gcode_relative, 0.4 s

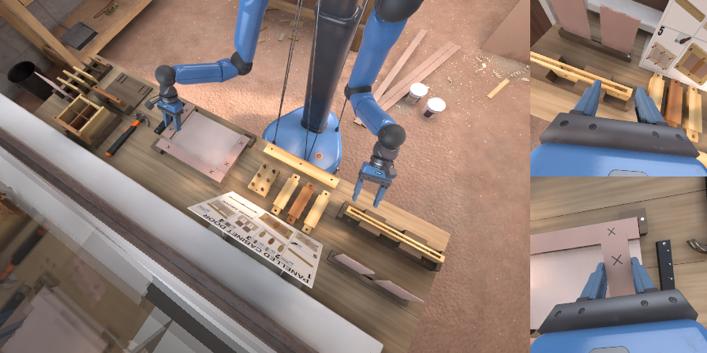R 555 -410 866, 45 1 -90, 4 -100 1, 44. L 471 419 927, 75 16 -64, 21 -98 0, 60. Base. Camera 797 289 1739, -26 -24 -93, -52 85 -7

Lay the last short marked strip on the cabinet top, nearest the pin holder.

T1 G91 G1 X1.4 Y-6.9 Z-18.7 A0.3 B1.6 C-1.6 S33.9
